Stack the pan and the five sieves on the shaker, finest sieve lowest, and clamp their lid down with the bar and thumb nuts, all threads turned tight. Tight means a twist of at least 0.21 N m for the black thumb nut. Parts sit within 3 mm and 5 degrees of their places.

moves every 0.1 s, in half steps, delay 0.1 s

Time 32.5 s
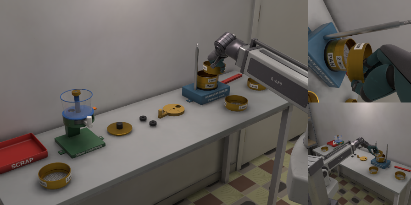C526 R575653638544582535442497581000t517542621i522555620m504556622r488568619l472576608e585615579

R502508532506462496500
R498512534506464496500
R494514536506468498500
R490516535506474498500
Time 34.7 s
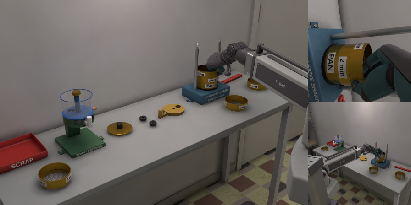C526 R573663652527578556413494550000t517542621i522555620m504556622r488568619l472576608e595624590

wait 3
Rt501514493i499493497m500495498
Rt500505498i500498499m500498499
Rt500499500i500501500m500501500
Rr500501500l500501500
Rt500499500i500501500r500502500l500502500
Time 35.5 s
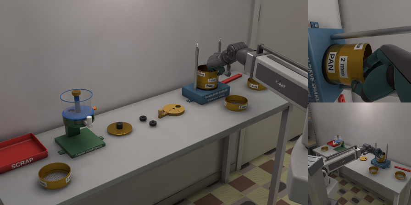C526 R573663652527578556413494550001t517541621i522557621m504558622r488568619l472576608e596625590

Rt500499500m500501500r500502500
Rt500497500i500503501m500503500r500504500l500504499
Rt500496500i501504501m500504500
Rt500497500i501504501r500501500l500501500
Rt500499500i500502500m500501500r500499500l500499500
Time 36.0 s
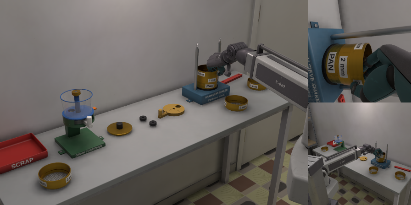C526 R573663652527578556413494550008t517537621i523560621m504561622r488573620l472580607e596625590

Rt499495500i499504500m500502500r500498500l500498500
Rt499494501i499506501m500503501r500497500l500497500
Rt499495501r500497500
Rt499497500i499503501r500497500l500497501
Rt499498500m500501500r500497500
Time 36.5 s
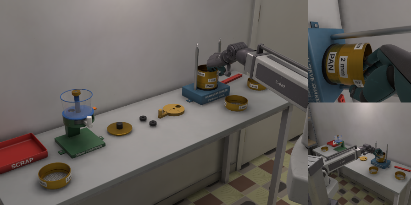C526 R573663652527578556413494550018t516532622i522566622m504564623r488570619l472577607e596625590

R498496502i499500500r500497500l500497501
R498470502i500498500l500497500
R498444496498498500500
R488448473492486502500l500497500
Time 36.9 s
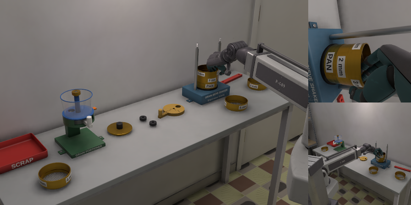C526 R573660652527578556413494550021t515530622i521567623m504565623r488566619l472573608e596622590

R477468449486470505500l500497500
R468484438482462505500l500497500
R460496432480460505500l500497500
R447502427482458503500
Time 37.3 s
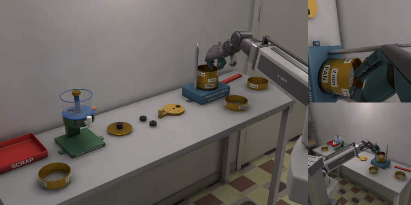C526 R568652642514584553406495533020t515530622i521565623m504565623r488566619l472570608e598614587

R437506424484458503500
R427508420484460501500
R419510419488462499500
R417510419492464498500
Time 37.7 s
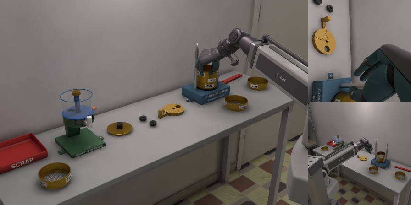C526 R555653626498589545400496504020t515530622i521565623m504565623r488566619l472568608e595612584

R415512419494466500500
R415512417496468500500
R415514415498470500500
R417514415500472500500
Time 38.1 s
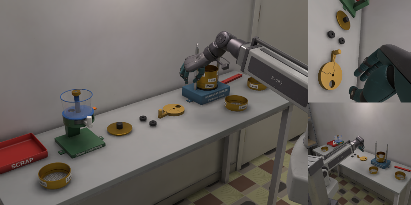C526 R536655608488591540402496479020t515530622i521565623m504565623r488566619l472568608e583613577

R419514415502474500500
R420516413504476502500
R422516409504476504500
R424518408504476504500
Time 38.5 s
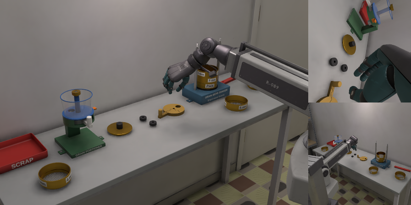C526 R519658589481590539408498460020t515530622i521565623m504565623r488566619l472568608e570615566

R424518408506478504500
R426518408506480506500
R426518406506480506500
R428520406506480506500
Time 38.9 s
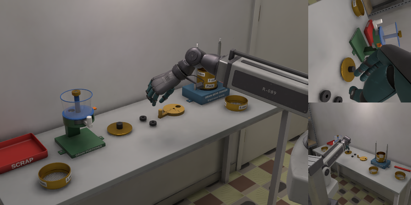C526 R502661569472587540416498446020t515530622i521565623m504565623r488566619l472568608e558619553

R428520406506480506500
R428518408506480506500
R426520408506480508500
R424520408506482508500
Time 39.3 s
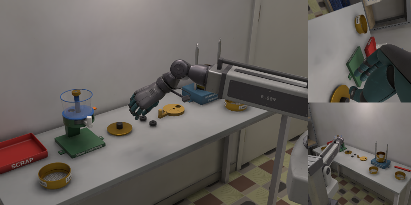C526 R486665549464584540425499434020t515530622i521565623m504565623r488566619l472568608e546623539

R424520410506484508500
R421520415506484508500
R417518417504484508500
R411516421504484506500
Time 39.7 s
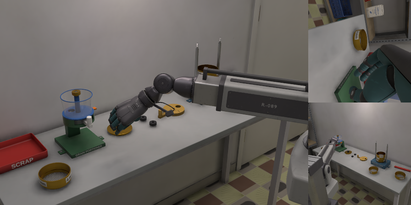C526 R469669530455580540433500426020t515530622i521565623m504565623r488566619l472568608e532627526

R407516428504486506500
R404514434502486506500
R400514440502488506500
R399520446502488504500
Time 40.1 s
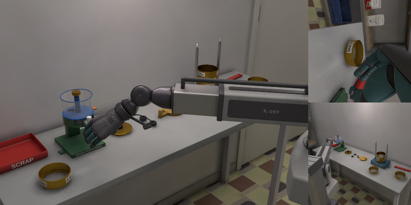C526 R449672514448576538441500419020t515530622i521565623m504565623r488566619l472568608e513631516

R403526452502490504500
R428532466500492504500
R455534481
R480524493
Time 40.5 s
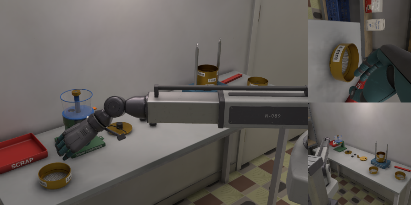C526 R429677504444575535447500415020t515530622i521565623m504565623r488566619l472568608e494636509

R494510498
hold
hold
hold
hold
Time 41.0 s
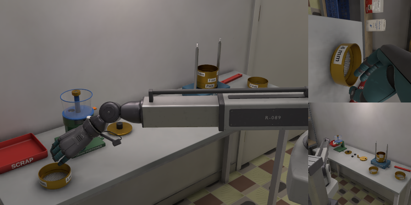C526 R426680503443574535448500415020t515530622i521565623m504565623r488566619l472568608e492639508

R500498504
hold
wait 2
R506518506500498500500t500503500i500498500m500498500r500497500l500497500
R511538509t500502499i500501500m500499500
